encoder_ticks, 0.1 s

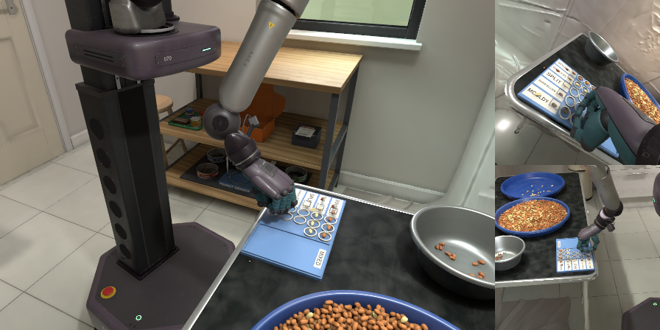R joints -22 81 -26 120 -19 -63 29, 421 2 15, 3 1 -100, 97 23 3, 0, tips 17 36 106, 19 54 108, 7 44 69, -10 41 61, -22 40 55. Torso joints 747. Base. Camera 713 -513 486, -50 70 -51, 81 59 1
1798,2974,1757,3415,1832,1336,2379,0,17,36,106,19,54,108,7,44,69,-10,41,61,-22,40,55,747,0,0,2048

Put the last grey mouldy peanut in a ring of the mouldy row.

1799,2982,1761,3408,1841,1339,2378,0,17,38,106,19,52,107,7,44,69,-10,41,61,-21,40,55,747,0,0,2048
